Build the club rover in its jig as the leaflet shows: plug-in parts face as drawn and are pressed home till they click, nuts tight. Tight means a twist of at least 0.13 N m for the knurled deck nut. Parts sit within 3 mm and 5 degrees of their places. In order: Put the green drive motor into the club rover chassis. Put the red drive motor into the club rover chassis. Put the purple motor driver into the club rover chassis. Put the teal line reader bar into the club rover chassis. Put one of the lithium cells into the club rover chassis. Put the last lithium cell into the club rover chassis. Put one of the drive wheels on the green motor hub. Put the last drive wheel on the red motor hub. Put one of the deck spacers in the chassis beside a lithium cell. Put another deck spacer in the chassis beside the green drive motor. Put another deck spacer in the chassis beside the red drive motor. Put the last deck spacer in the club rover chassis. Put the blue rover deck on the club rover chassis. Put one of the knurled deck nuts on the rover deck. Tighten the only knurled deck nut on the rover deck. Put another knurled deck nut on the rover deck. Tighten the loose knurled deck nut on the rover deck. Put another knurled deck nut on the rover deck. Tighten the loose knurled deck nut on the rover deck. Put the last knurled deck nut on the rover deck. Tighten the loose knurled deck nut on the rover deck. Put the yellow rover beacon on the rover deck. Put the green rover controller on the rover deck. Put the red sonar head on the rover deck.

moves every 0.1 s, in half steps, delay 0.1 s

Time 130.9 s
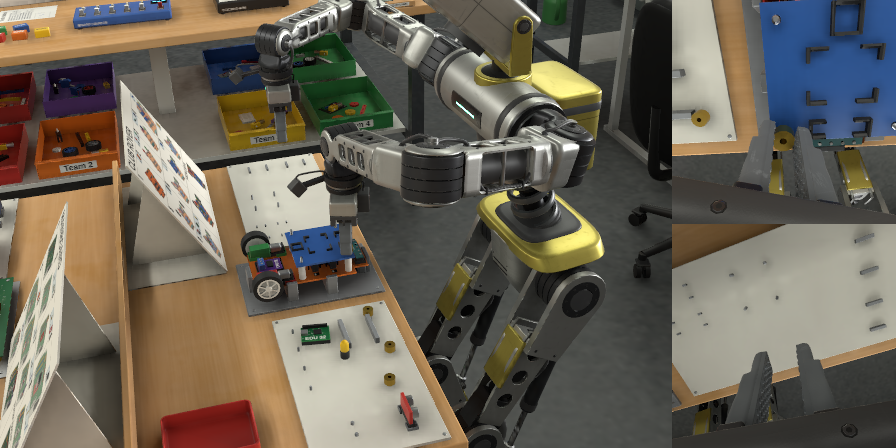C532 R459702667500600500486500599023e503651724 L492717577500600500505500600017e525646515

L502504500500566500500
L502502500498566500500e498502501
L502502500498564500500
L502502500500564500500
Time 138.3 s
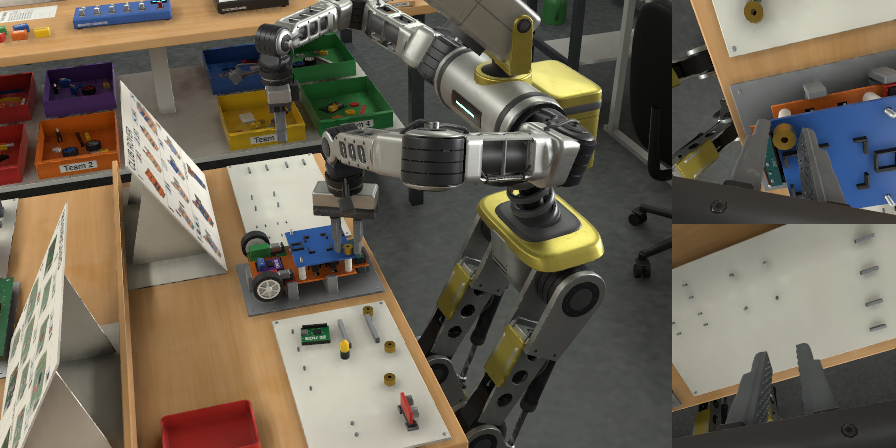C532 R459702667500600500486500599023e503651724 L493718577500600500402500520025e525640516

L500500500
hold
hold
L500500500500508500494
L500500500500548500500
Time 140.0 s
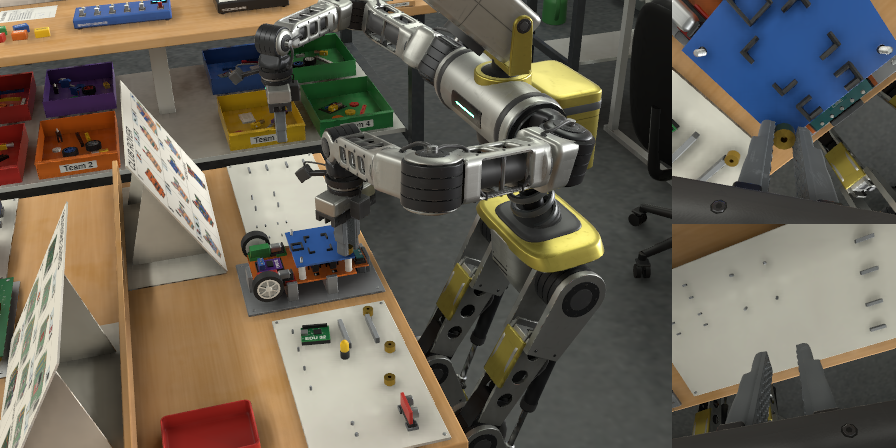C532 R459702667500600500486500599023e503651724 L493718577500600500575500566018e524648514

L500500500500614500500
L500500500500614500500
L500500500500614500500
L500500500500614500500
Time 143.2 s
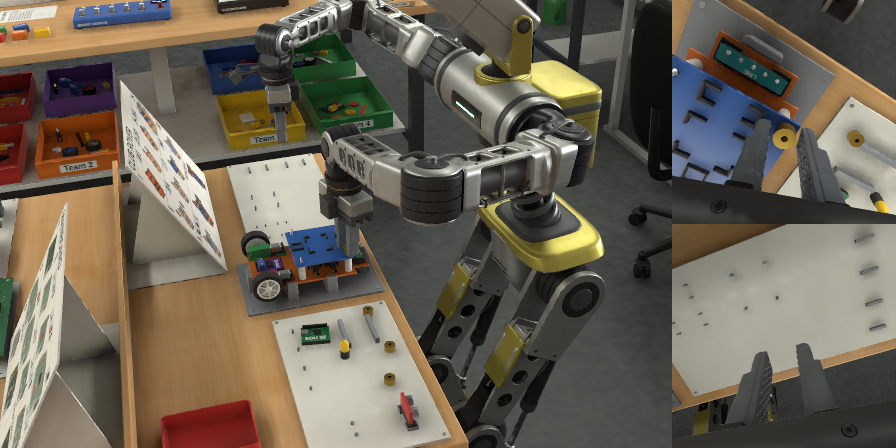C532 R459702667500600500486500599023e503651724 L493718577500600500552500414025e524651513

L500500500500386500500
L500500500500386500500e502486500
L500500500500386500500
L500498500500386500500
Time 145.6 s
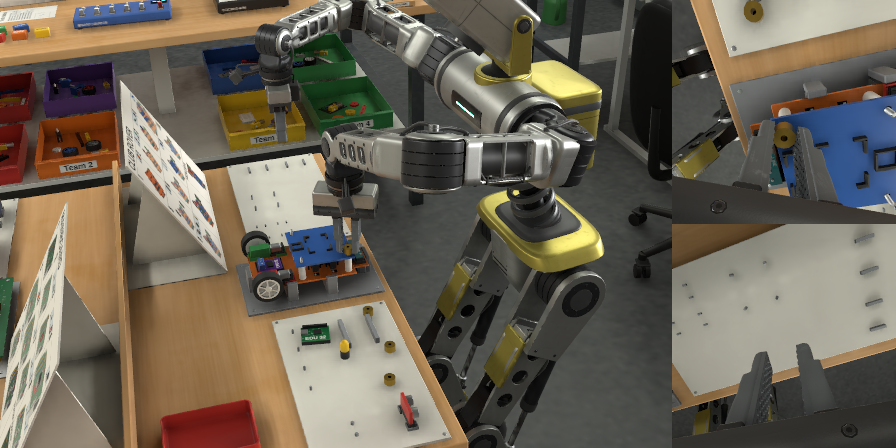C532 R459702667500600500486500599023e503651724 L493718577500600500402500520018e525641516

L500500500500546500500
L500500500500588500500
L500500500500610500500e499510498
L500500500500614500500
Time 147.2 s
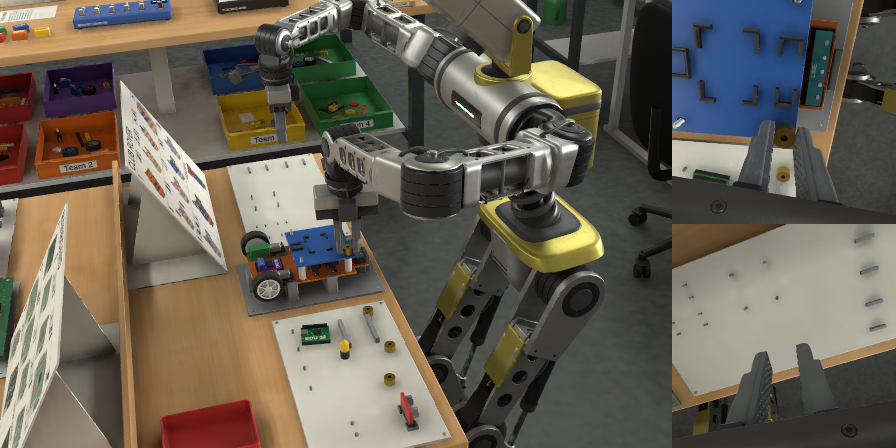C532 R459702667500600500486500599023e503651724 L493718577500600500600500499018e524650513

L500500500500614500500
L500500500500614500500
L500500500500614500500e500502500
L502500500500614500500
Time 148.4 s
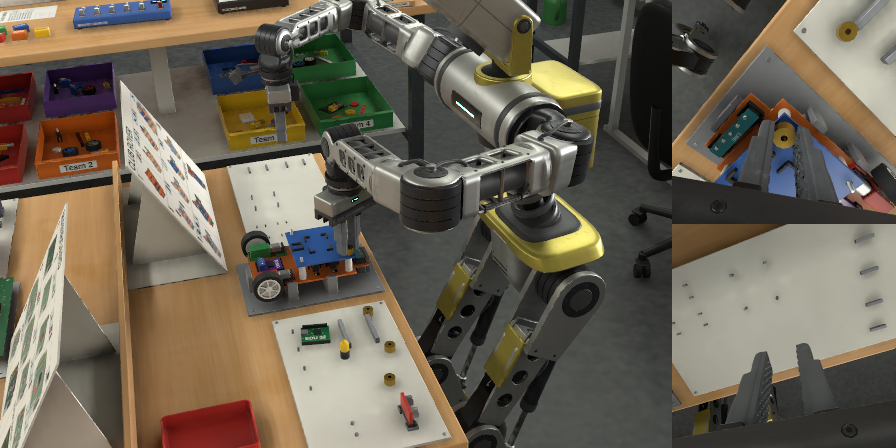C532 R459702667500600500486500599023e503651724 L493718577500600500423500437018e524654513

hold
hold
L500500498500500500510
L500500498500500500507
L500500500
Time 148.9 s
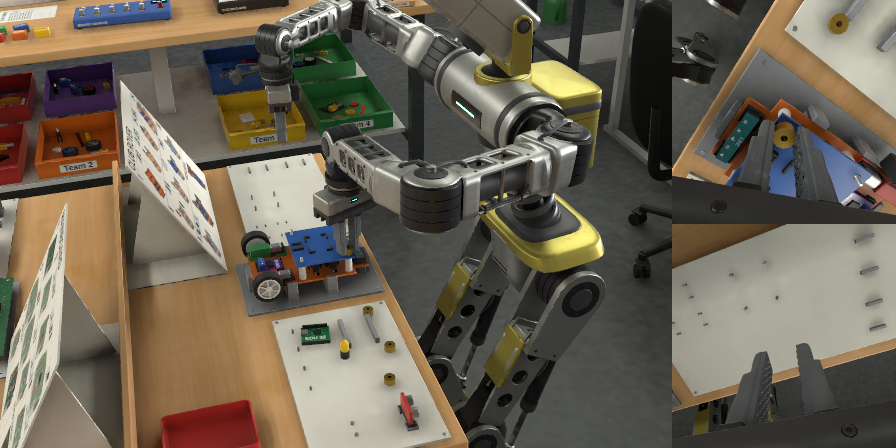C532 R459702667500600500486500599023e503651724 L493718577500600500420500441028e524655513

hold
L500500500500492500500
L500500500500456500500
L500500500500416500500e499488504
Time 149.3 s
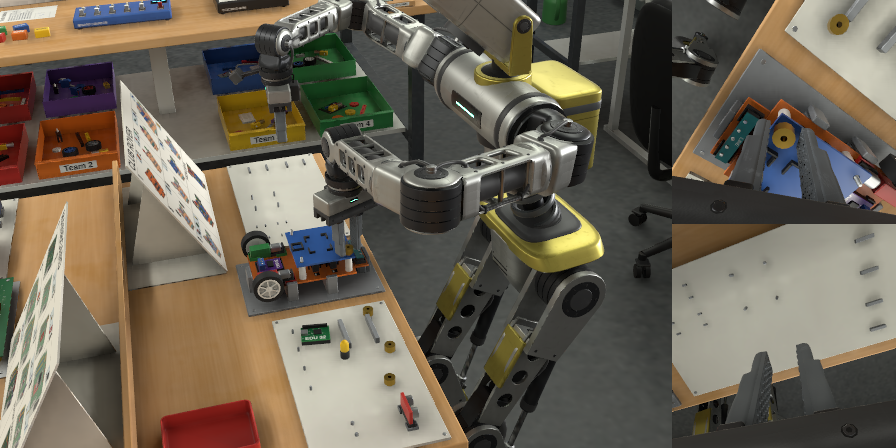C532 R459702667500600500486500599023e503651724 L493718577500600500421500439025e524655512

L500500500500398500500
L500498500500394500500
L500500500500394500500
L500500500500392500500
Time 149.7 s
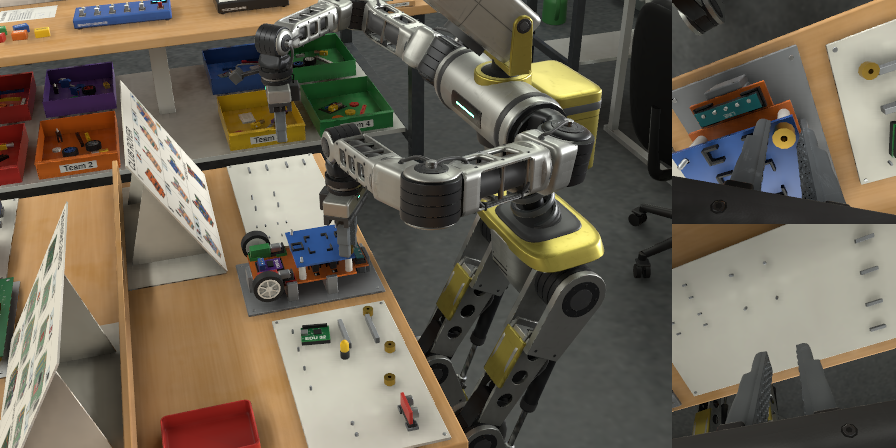C532 R459702667500600500486500599023e503651724 L493718577500600500477500403025e524653513

L500500500500392500500
L500500500500394500500e502488499
L500500500500394500500
L500500500500392500500
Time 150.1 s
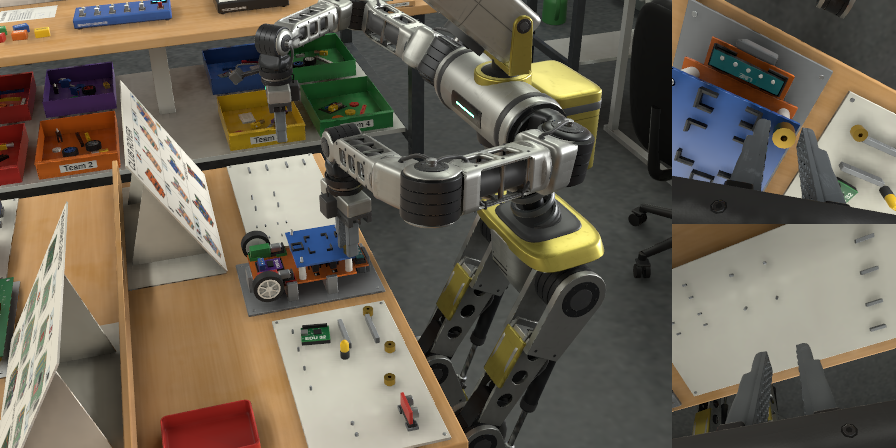C532 R459702667500600500486500599023e503651724 L493718577500600500552500415025e524652513

L500500500500392500500
L500500500500394500500
L500500500500394500500
L500500500500394502500e501486502
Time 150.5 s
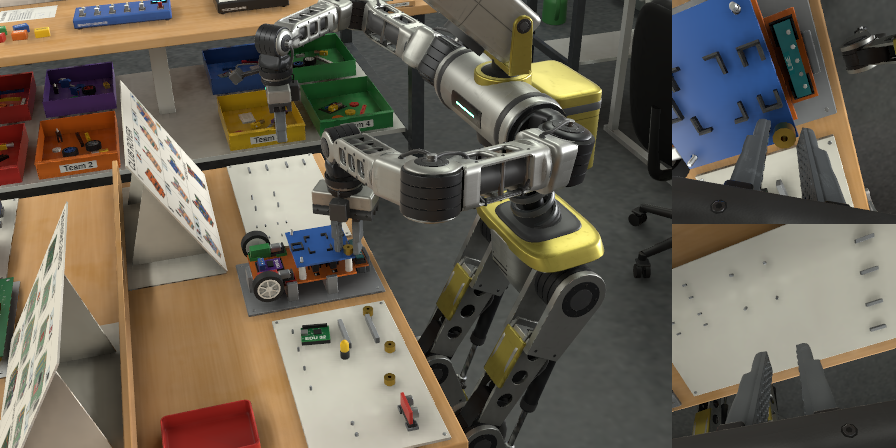C532 R459702667500600500486500599023e503651724 L493718577500600500597500477025e524651513

L500500500500392502500
L500498500500392500500
L500500500500394500500
L500500500500394500500
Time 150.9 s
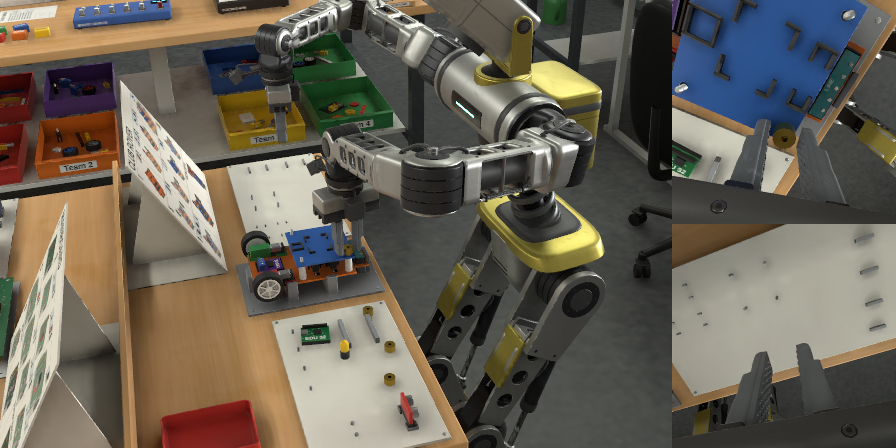C532 R459702667500600500486500599023e503651724 L493718577500600500585500553025e524649514

L500500502500394500500e502486500
L500500500500392500500
L500500500500392500500
L500500500500394500500
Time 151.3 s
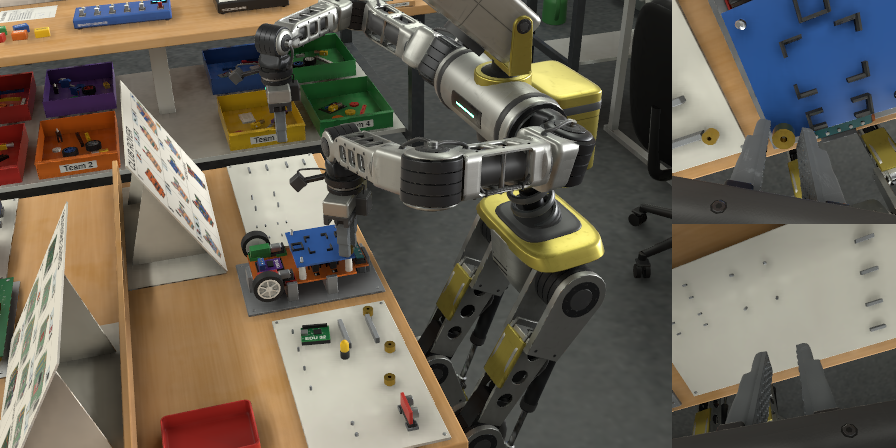C532 R459702667500600500486500599023e503651724 L493718577500600500523500597025e524646514

L500500500500394500500
L500500500500400500500e501484504
L500500500500436500500
hold
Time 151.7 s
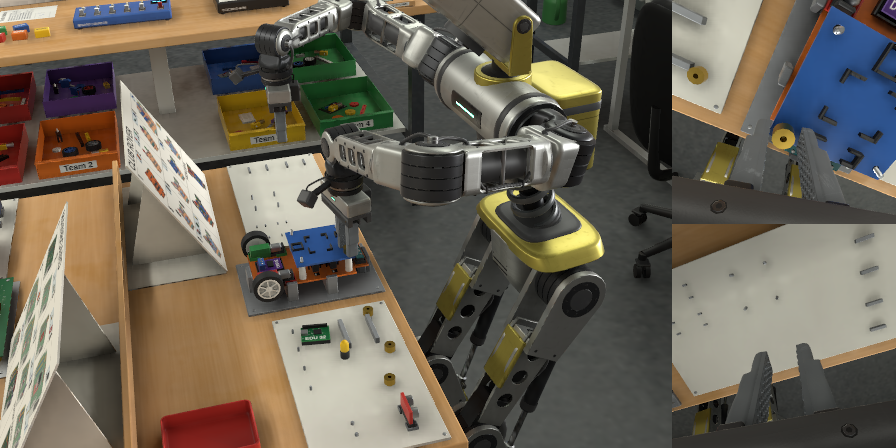C532 R459702667500600500486500599023e503651724 L493718577500600500457500590025e525644515

L500500500500496500500
L500500500500500500488
hold
hold
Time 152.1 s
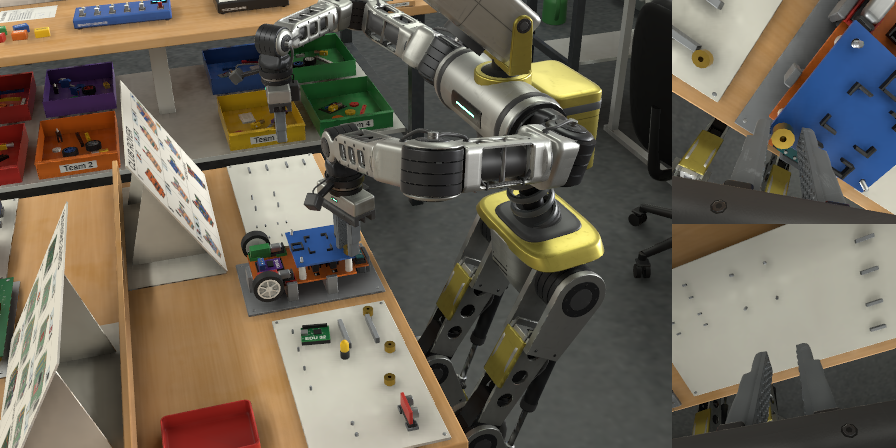C532 R459702667500600500486500599023e503651724 L493718577500600500440500580018e525644515

hold
L500500500500508500494
L500500500500542500500
L500500500500580500500
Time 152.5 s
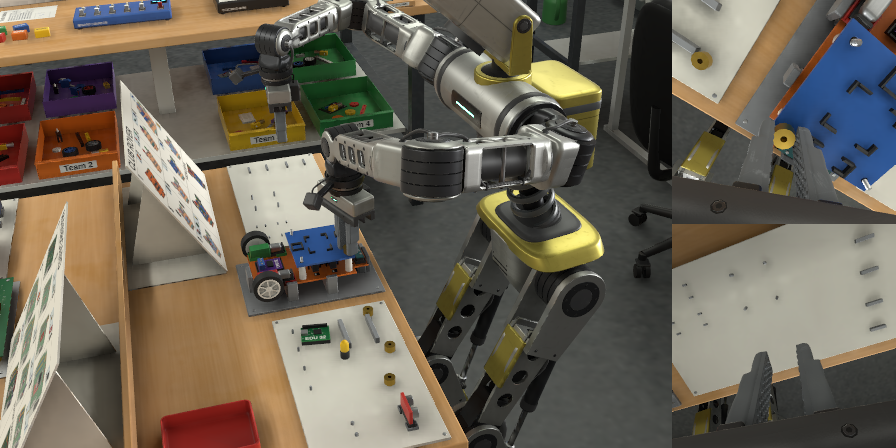C532 R459702667500600500486500599023e503651724 L493718577500600500442500581018e525644515

L500500500500598500500
L500500500500602500500
L500500498500602500500
L500500498500602500500e500504498
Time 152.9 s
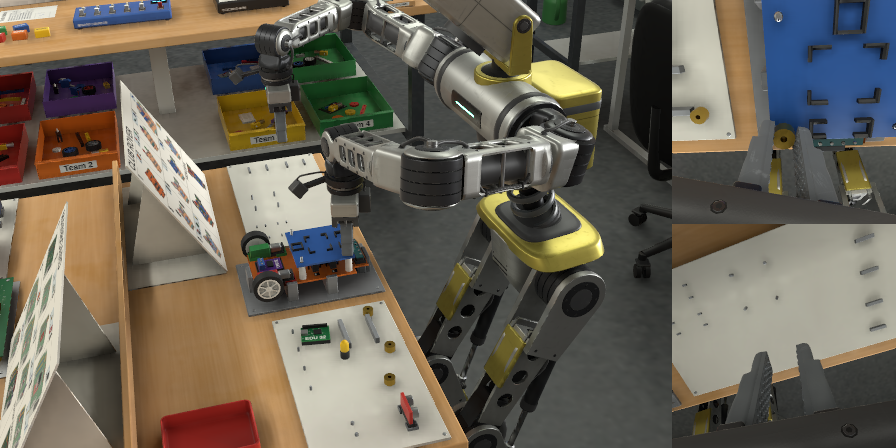C532 R459702667500600500486500599023e503651724 L493718577500600500503500600018e524646514

L500500500500604500500
L500500500500604500500
L500500500500602500500
L500500500500602500500
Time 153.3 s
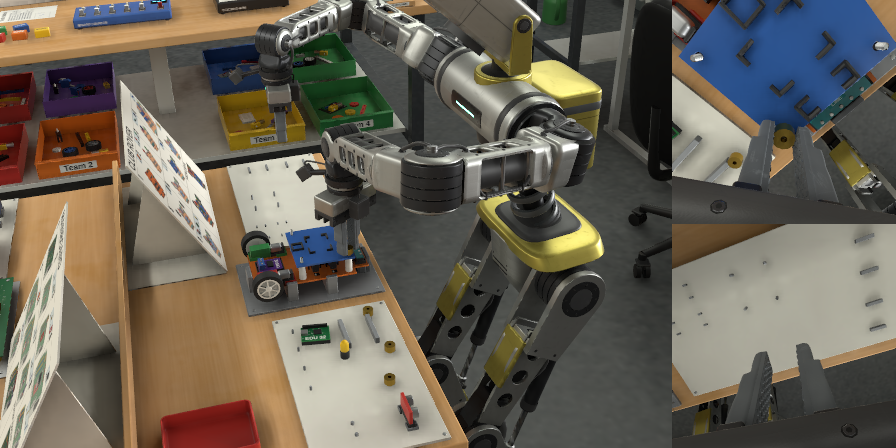C532 R459702667500600500486500599023e503651724 L493718577500600500571500570018e524648514

L500500500500602500500
L500500500500602500500e500504498
L500500500500604500500
L500500500500604500500
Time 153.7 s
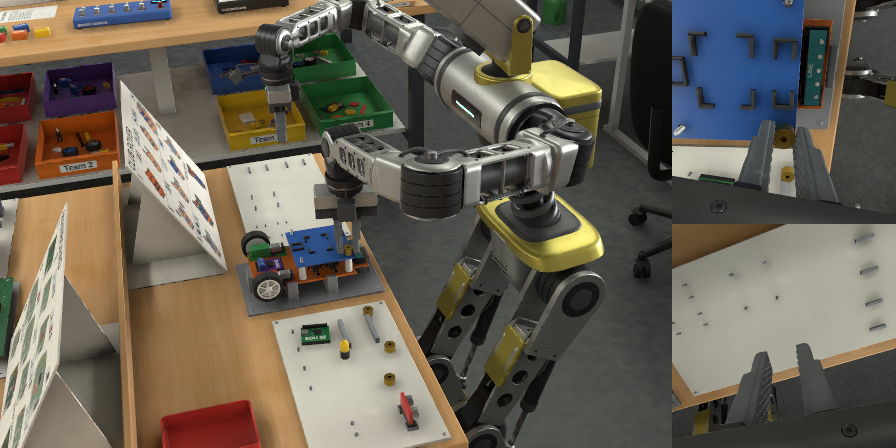C532 R459702667500600500486500599023e503651724 L493718577500600500600500503018e524650513

L500500500500604500500
L500500500500604500500
L500500500500604500500e500502500
L500500500500602500500
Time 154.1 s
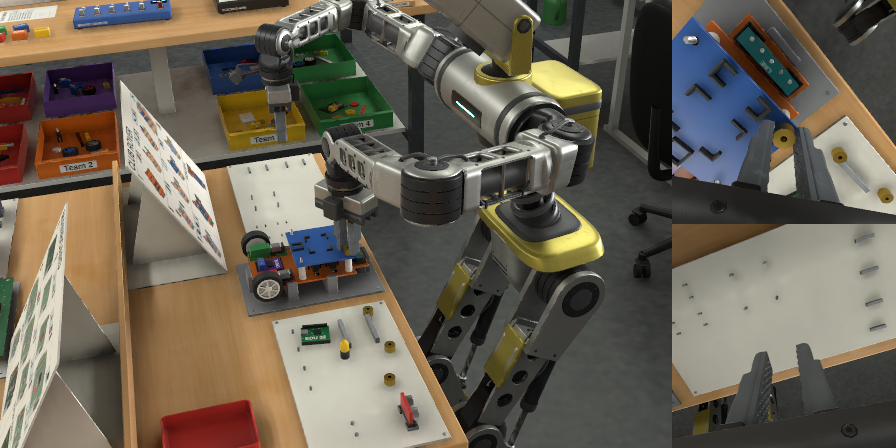C532 R459702667500600500486500599023e503651724 L493718577500600500568500427018e524652513

L500500500500602500500
L500500500500596500500
L500500502500562500500
L500500502500524500500
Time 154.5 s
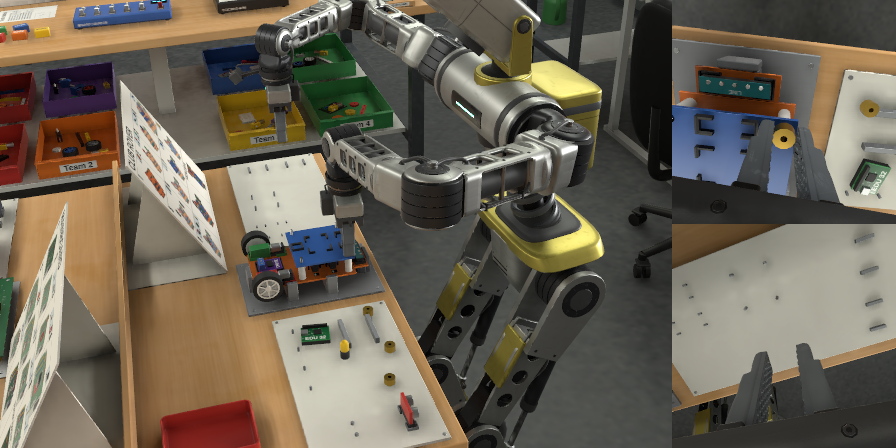C532 R459702667500600500486500599023e503651724 L493718577500600500512500401019e524653512

L500500502500506500493
hold
hold
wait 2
L500500500500530500500
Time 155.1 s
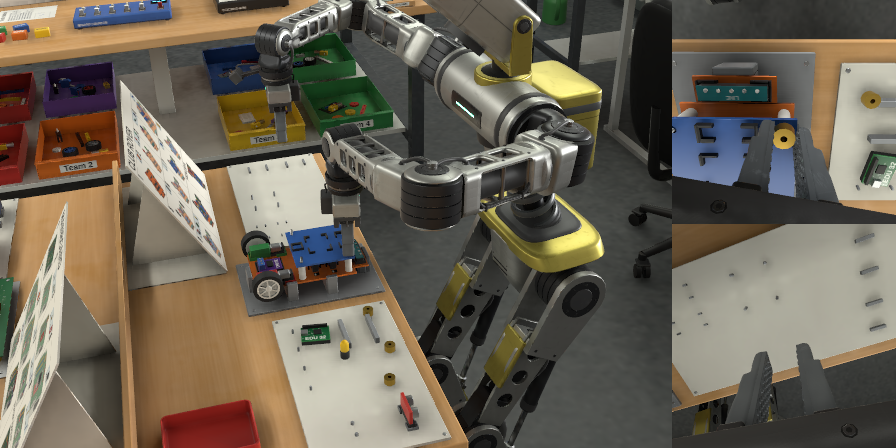C532 R459702667500600500486500599023e503651724 L493718577500600500501500400018e524653513

L500500500500554500500
L500500500500540500500
L500500502500514500500
hold
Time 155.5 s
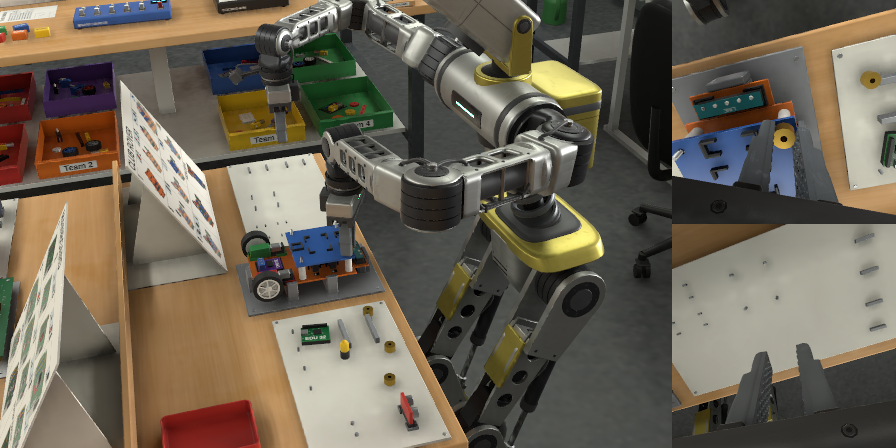C532 R459702667500600500486500599023e503651724 L493718577500600500477500403017e524654512

L500500500500500500500
L500500500500506500500
L500500500500530500500
L500500500500550500500e500496502
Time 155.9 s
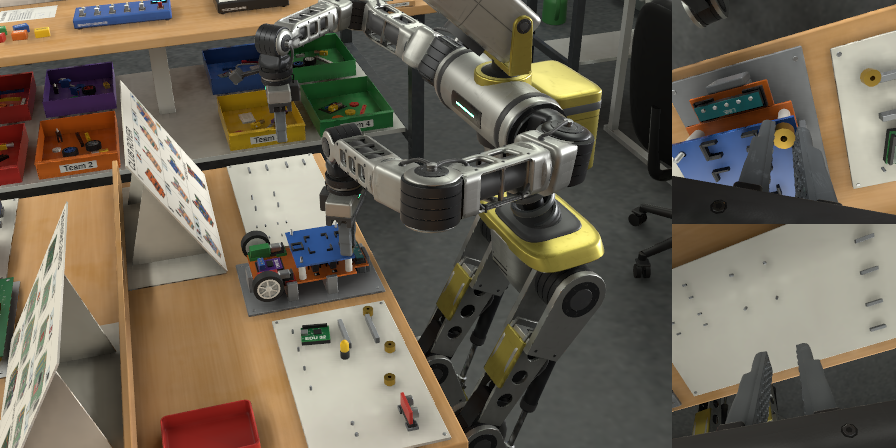C532 R459702667500600500486500599023e503651724 L493718577500600500475500403017e524654513

L500500500500540500500
hold
L500500500500504500500
hold
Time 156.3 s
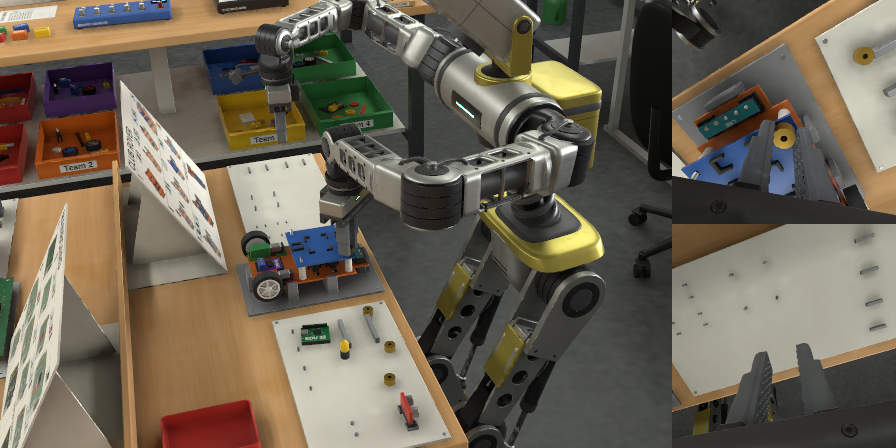C532 R459702667500600500486500599023e503651724 L493718577500600500451500413018e524654513

L500500500500506500500
L500500500500530500500
L500500500500552500500
L500500500500540500500
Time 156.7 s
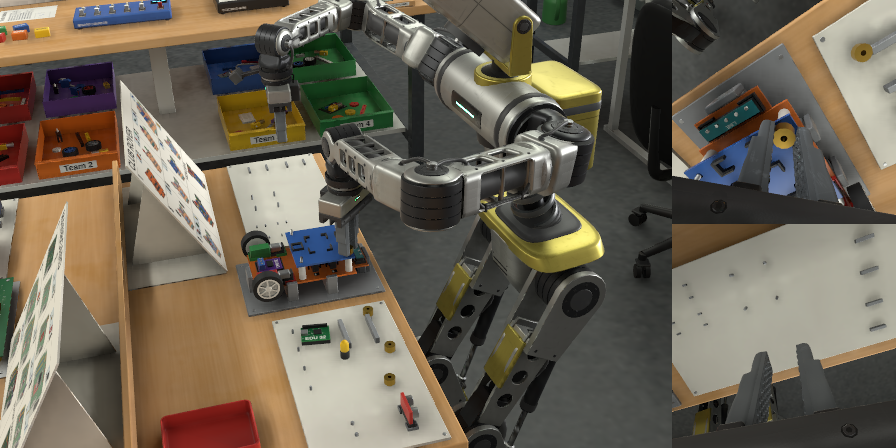C532 R459702667500600500486500599023e503651724 L493718577500600500448500415018e524654513

L500500500500516500504
hold
hold
hold
hold
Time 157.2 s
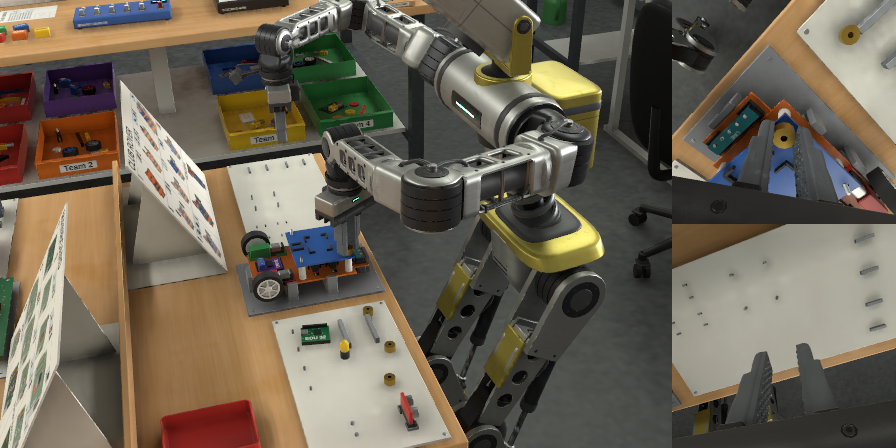C532 R459702667500600500486500599023e503651724 L493718577500600500430500428018e524654512

L500500500500500500511
hold
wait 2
L500492500
L500478498500498500500
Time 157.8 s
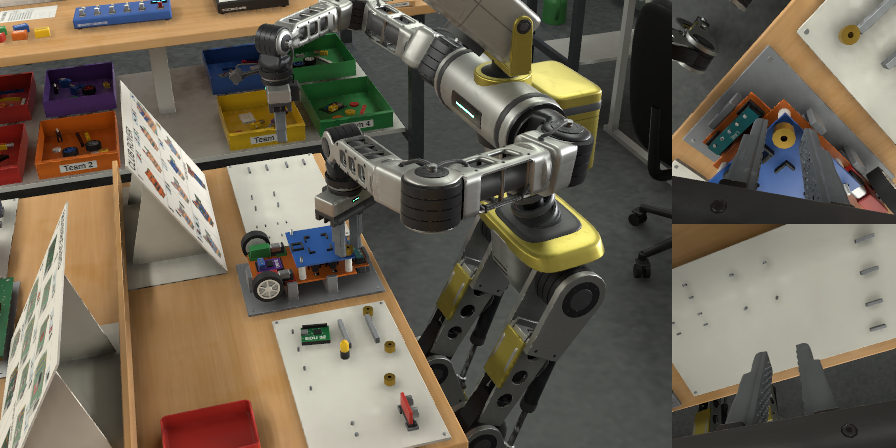C532 R459702667500600500486500599023e503651724 L493718577500600500430500428029e524654512

L505470479500482500500
L512476449500454500500
L517488428500434500500
L518502420500426500500e560496446
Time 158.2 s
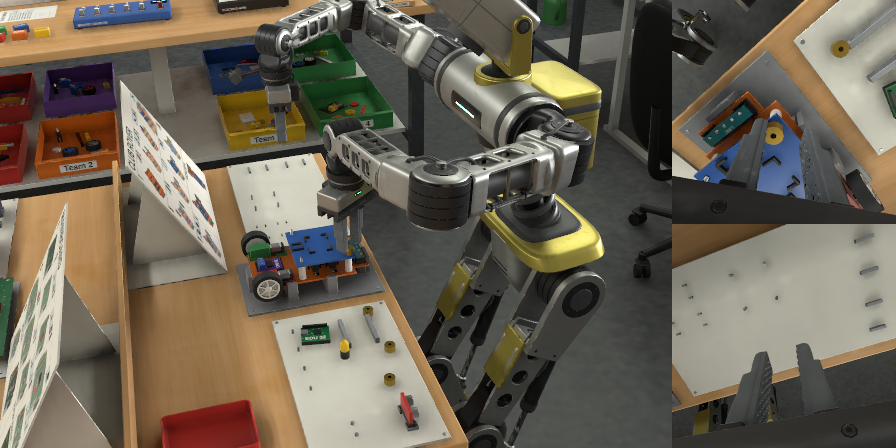C532 R459702667500600500486500599023e503651724 L494713572500600500442500418029e528652508

L517510418500424500500e563498449
L517514418500422498500
L519518418500422498500
L519520418500424500500
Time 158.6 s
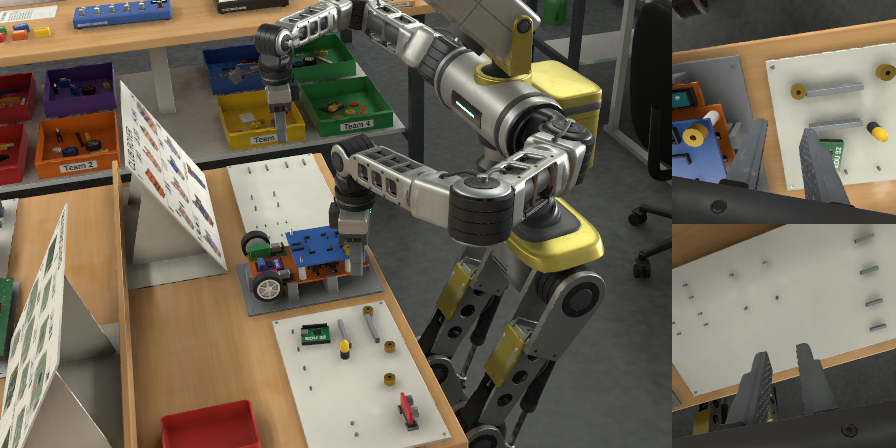C532 R459702667500600500486500599023e503651724 L497714557499600500487500401029e541652497

L519520418498426500506
L519522418498426500500
L518524420500426500500
L516524422500428500500
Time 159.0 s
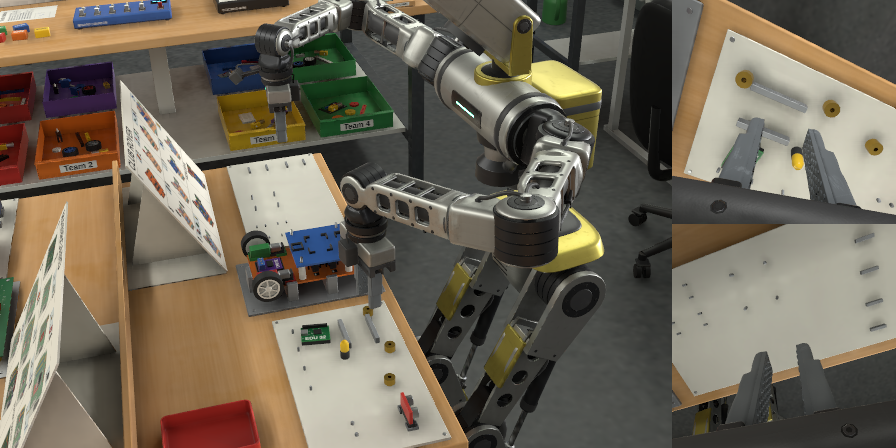C532 R459702667500600500486500599023e503651724 L501718539500600500542500409035e556656490

L517522426500430500500e557506484
L517522426500432500500
L515524427500434500500
L514528429498436500500
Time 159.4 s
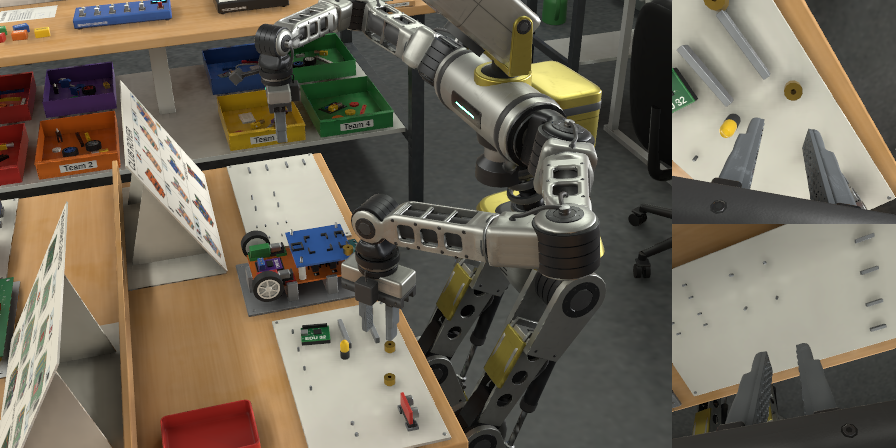C532 R459702667500600500486500599023e503651724 L505723521500600500586501449035e568658486

L513528442498446500500
L509526459500462500500
L505518477500478500500
L502508490
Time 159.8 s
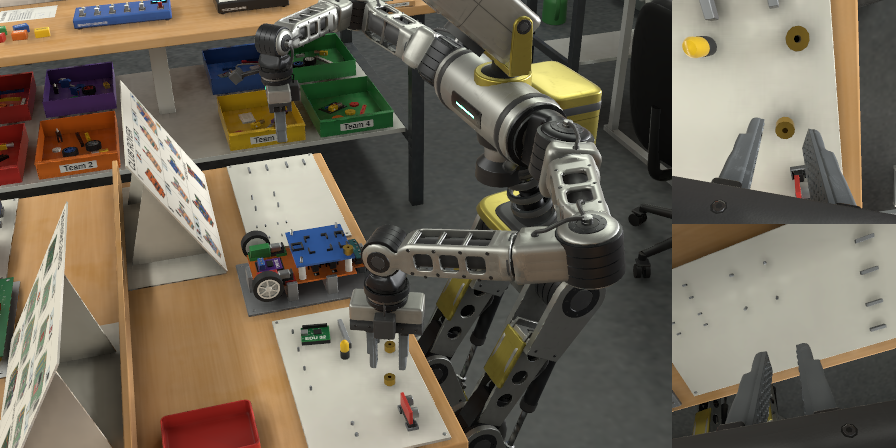C532 R459702667500600500486500599023e503651724 L508729509500600500599500486035e575661485

L500502498500498500500
L500500502
hold
L500504502
L500514502
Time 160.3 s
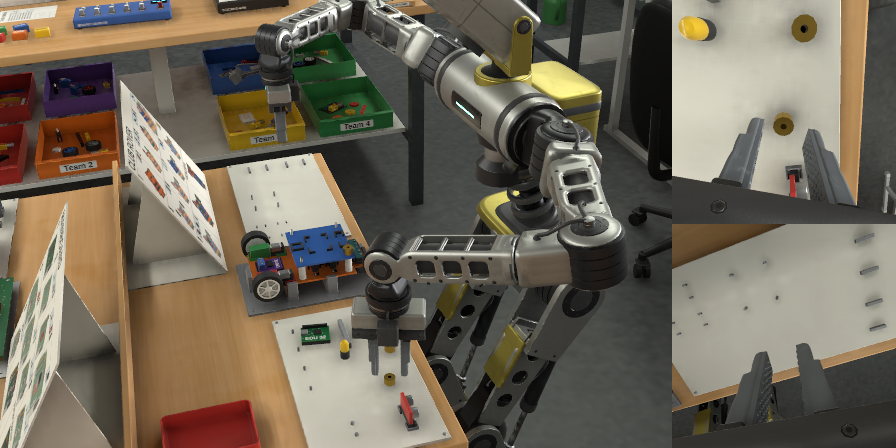C532 R459702667500600500486500599023e503651724 L508730507500600500599500490035e575661485

L500522502
L498522500
L500516500
hold
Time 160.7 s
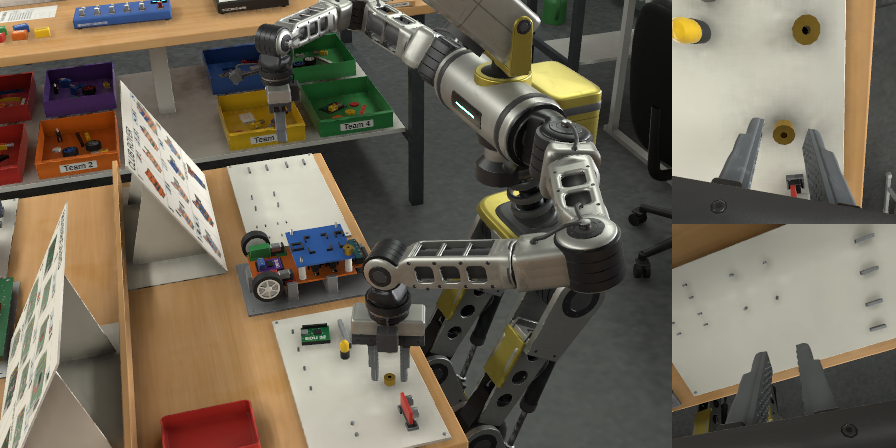C532 R459702667500600500486500599023e503651724 L508734508500600500599500490035e574662485

hold
L500500500
L500500500500500500465
hold
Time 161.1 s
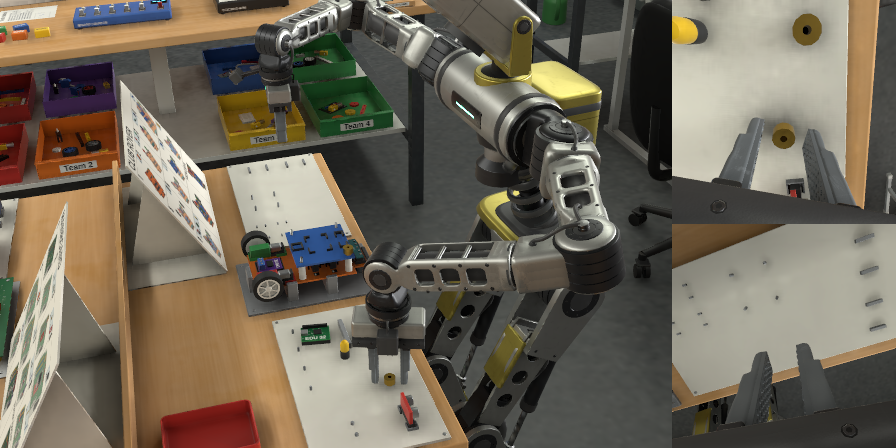C532 R459702667500600500486500599023e503651724 L508735508500600500599500490035e574662485

hold
hold
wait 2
L500482500
L499464506500494500500
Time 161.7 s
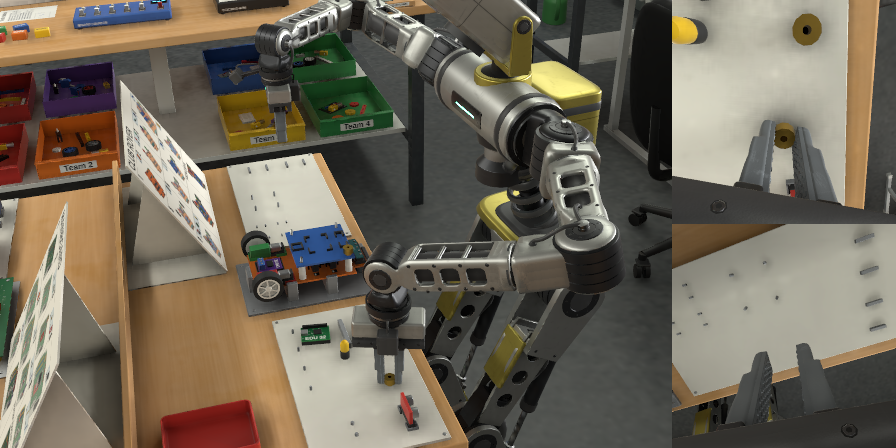C532 R459702667500600500486500599023e503651724 L508735508500600500599500490017e574662485

L493444529500470500500
L485434554500446500500e470474505
L481442574500430500500
L482458580500422500500
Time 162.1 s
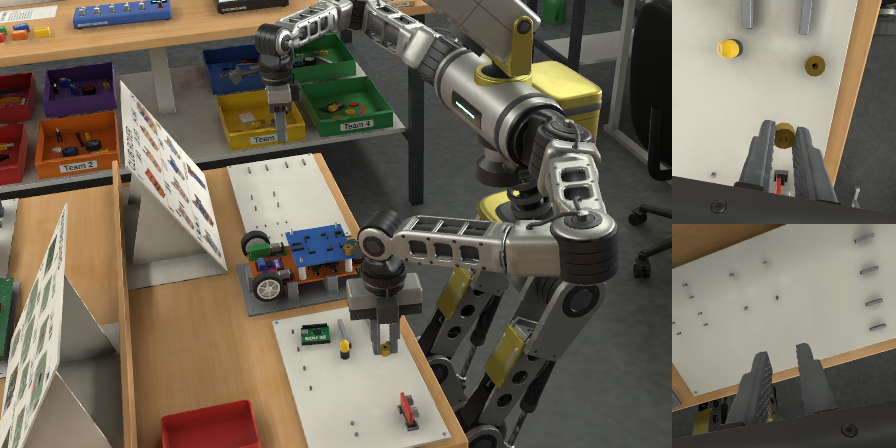C532 R459702667500600500486500599023e503651724 L506723516500600500599500517017e572659485

L483470582500418500500
L481474582500418500500
L481478584500418500500e435476522
L481482582502418500500
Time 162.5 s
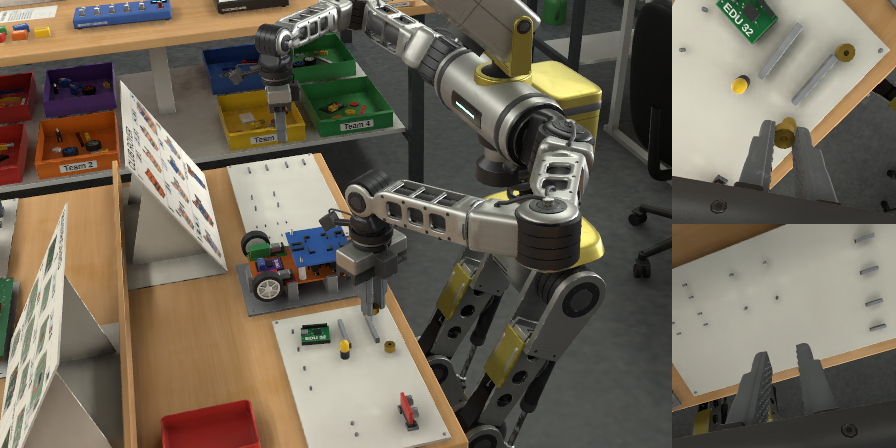C532 R459702667500600500486500599023e503651724 L503717531500600499577501563017e560655488

L481484582502418500500
L481486582502418500500
L481486582500418500500
L481488582500418500500
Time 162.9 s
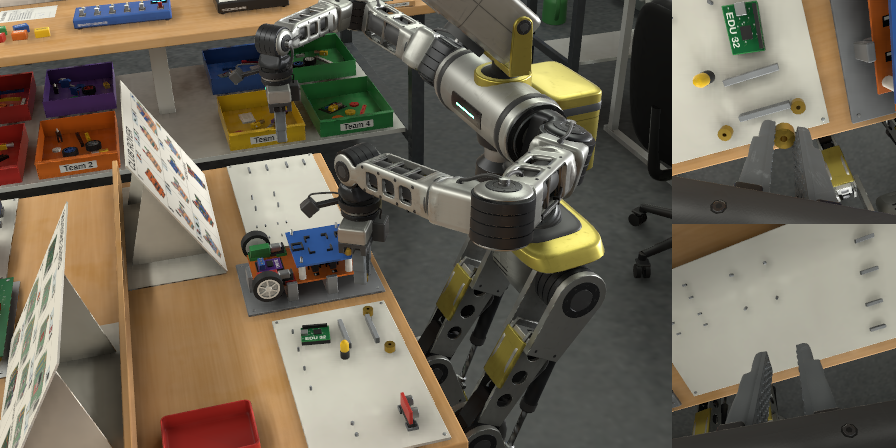C532 R459702667500600500486500599023e503651724 L499713551500600500521500598017e546651495

L482490580500420500500e437478549
L482490578502420500500e443476552
L482490578502422500500
L482492576500424500500
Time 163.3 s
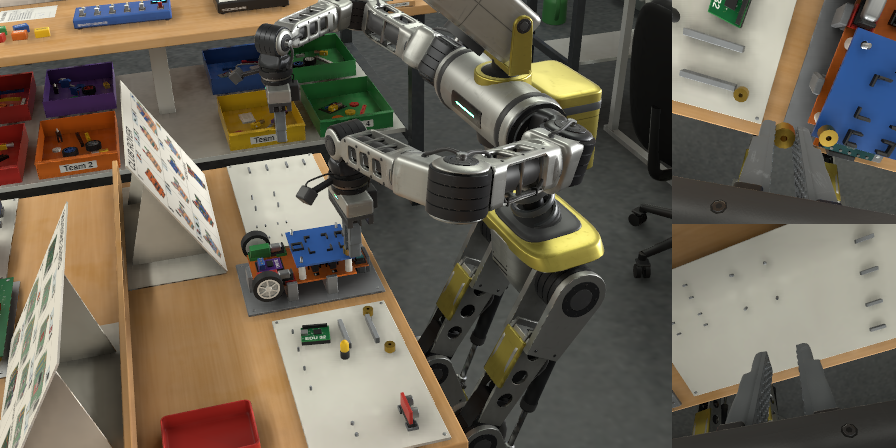C532 R459702667500600500486500599023e503651724 L495711568500600500463500593017e533647505

L482494576500424500500
L483496574500426500500
L483498572500428500500
L484500570500430502500
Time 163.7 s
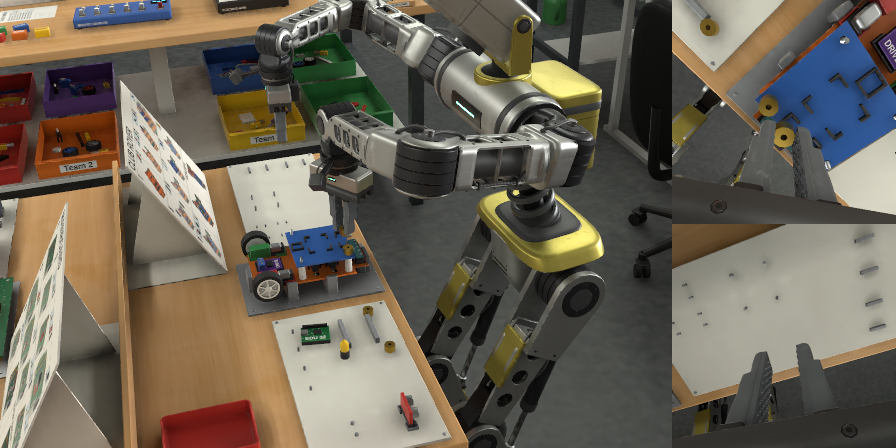C532 R459702667500600500486500599023e503651724 L491710584501600500420501560017e522644518

L484504568500432502500
L485508564502436500500
L489516549502450500500
L493522531500468500500
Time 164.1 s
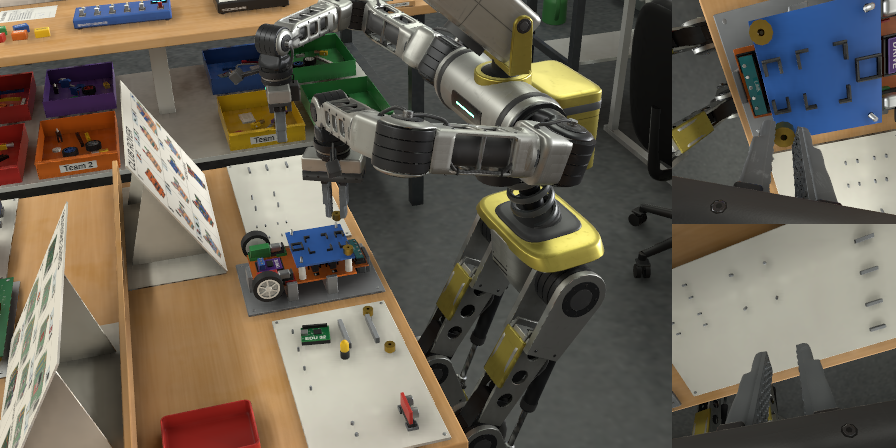C532 R459702667500600500486500599023e503651724 L488711598500600500401500517017e516642531

L497516514500484500500
L499506504
hold
hold
hold
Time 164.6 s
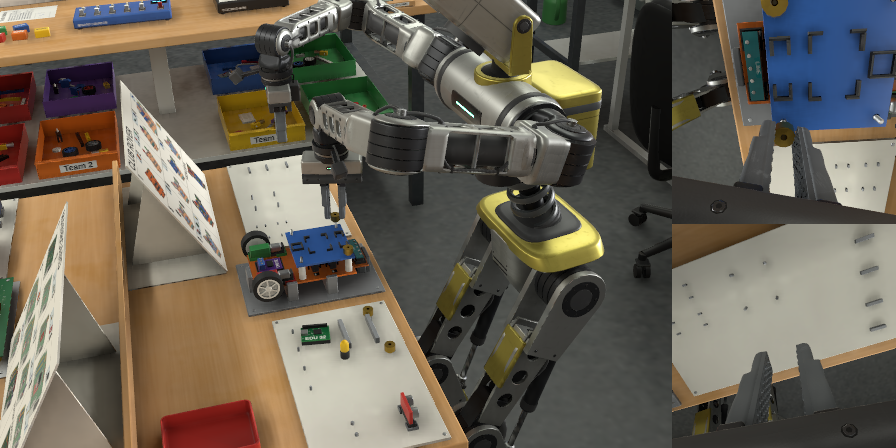C532 R459702667500600500486500599023e503651724 L487713601500600500400500506017e514643536

L502502500
L502504500
L500508500
L500510500
L500512500
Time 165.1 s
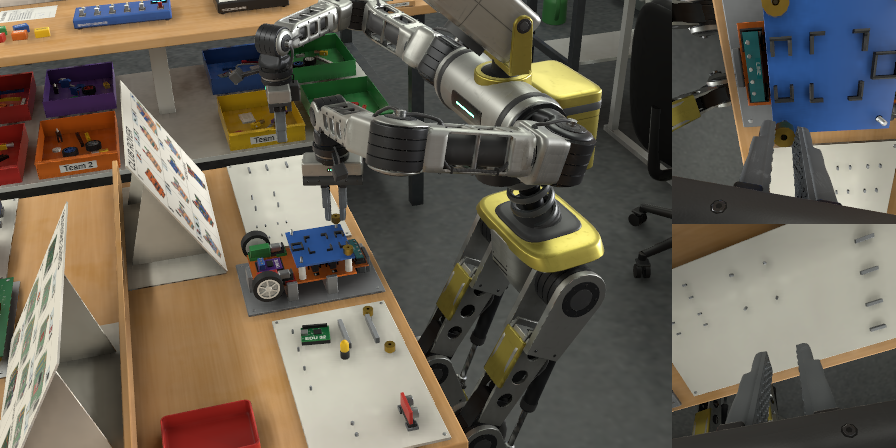C532 R459702667500600500486500599023e503651724 L487715601500600500400500506017e514644536

L500510500
L500510500
L500506500
hold
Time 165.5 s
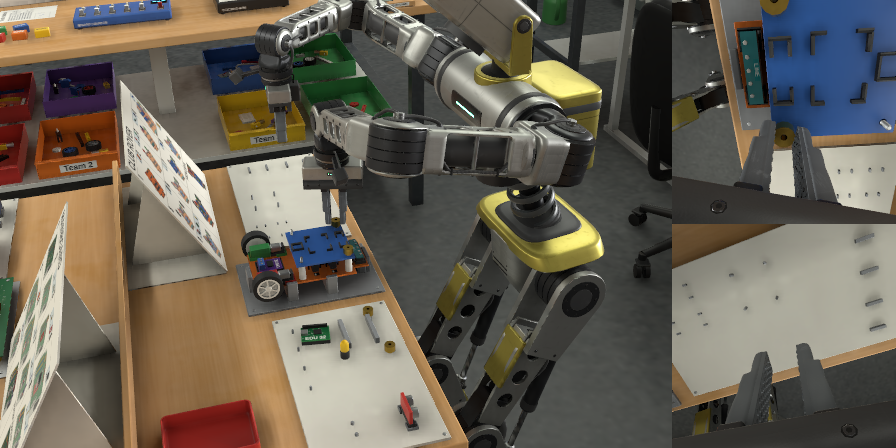C532 R459702667500600500486500599023e503651724 L487716601500600500400500506017e513645536

hold
L500504500500546500500
L500504500500592500500
L500504500500610500500
L500504500500612500500
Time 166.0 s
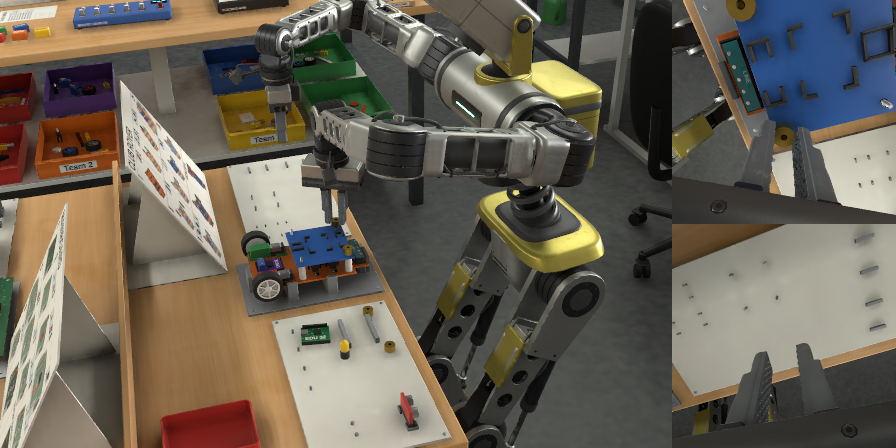C532 R459702667500600500486500599023e503651724 L487716601500600500407500537017e513646535

L500504500500612500500
L500504500500612500500
L500504500500612500500
L500504500500612500500e498510500
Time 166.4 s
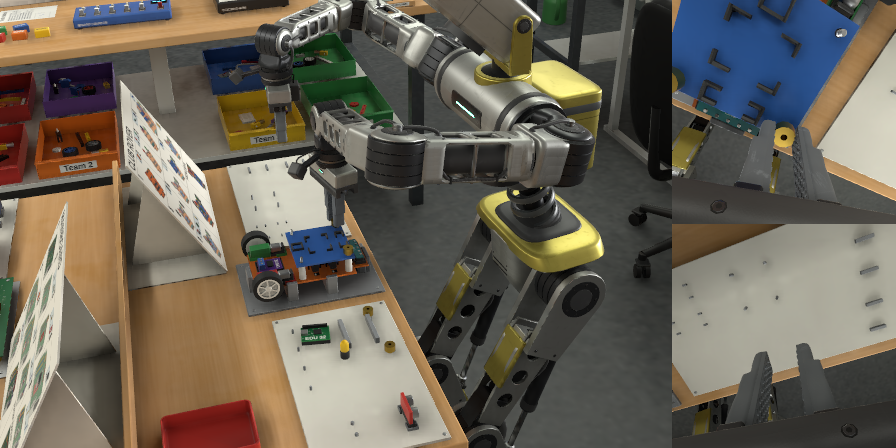C532 R459702667500600500486500599023e503651724 L487716601500600500463500593017e513649534

L500504500500612500500
L500504500500612500500
L500504500500612500500
L500504500500612500500
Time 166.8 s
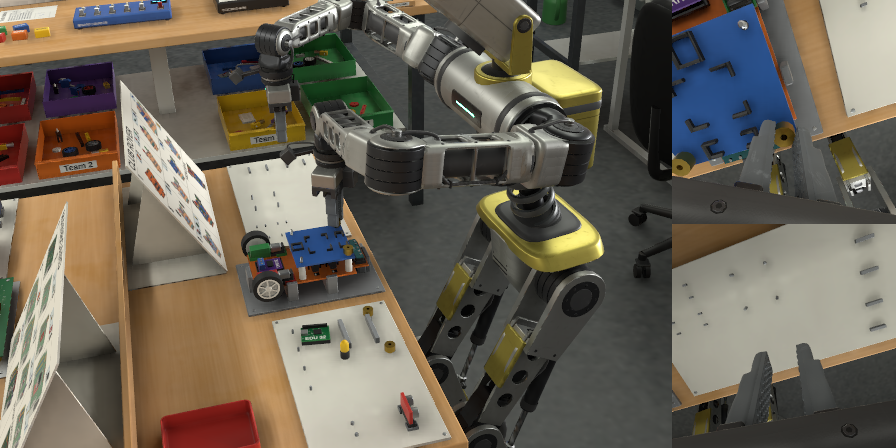C532 R459702667500600500486500599023e503651724 L487716601500600500542500591017e512651534

L500504500500612500500
L500504498500612500500
L500504498500612500500
L500504498500612500500
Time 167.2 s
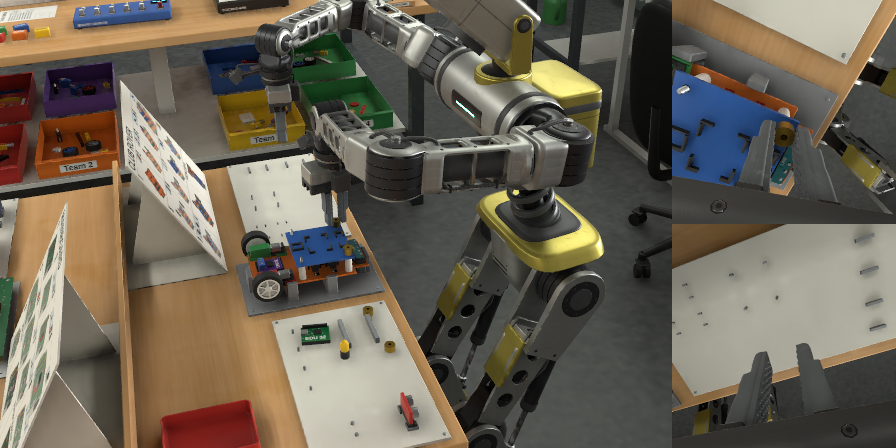C532 R459702667500600500486500599023e503651724 L487717601500600500595500532017e512653533

L500504498500612500500
L500504498500612500500
L498504500500612500500
L498504500500612500500
